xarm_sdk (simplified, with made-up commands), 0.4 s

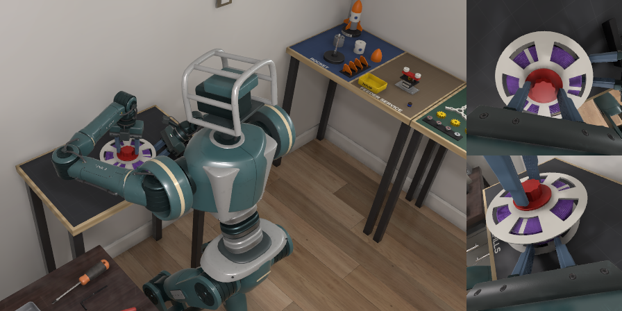R 419 -21 18, 27 74 -61, 94 -34 0, 40. L 447 69 81, 0 0 -100, -71 -71 0, 54. Base. Camera -834 882 1393, 52 -55 -66, -68 -73 8
right.set_servo_cartesian([419.1, -20.5, 18.1, -179.9, -52.2, 70.2])
right.set_gripper_position(308)
left.set_servo_cartesian([446.6, 68.8, 81.1, -179.9, 0.0, -44.9])
left.set_gripper_position(414)
base.move(0.0, 0.0, 0.0)

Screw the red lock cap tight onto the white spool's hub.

right.set_servo_cartesian([418.5, -21.6, 11.3, -179.3, -51.2, 69.7])
left.set_servo_cartesian([447.4, 69.0, 80.3, -179.9, 0.0, -31.3])
left.set_gripper_position(228)
base.move(-0.2, -0.1, 0.0)
